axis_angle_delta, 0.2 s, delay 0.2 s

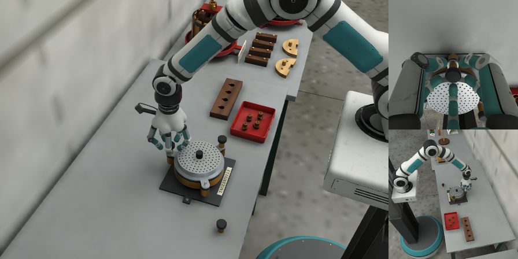R 626 98 112, 0 0 -100, -77 -63 0, 45, tips 0 -30 146, 29 -9 147, 18 24 146, -18 25 147, -29 -9 146. Base. Camera 230 870 1010, 27 -67 -69, -92 -39 2

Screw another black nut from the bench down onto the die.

position: 0.0 0.0 0.0; rotation: 0.00 0.00 1.00 49.0; gripper: 4.6; index: 0.0 0.0 0.0; middle: 0.0 0.0 0.0; ring: 0.0 0.1 0.0; little: -0.1 0.0 0.0
